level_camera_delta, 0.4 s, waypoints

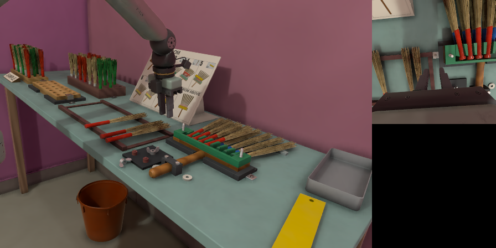R -43 273 851, 9 99 9, 70 0 -72, 25. Camera 373, 3 34 94, 100 -8 0

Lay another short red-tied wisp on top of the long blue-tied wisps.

R360505543502500498500
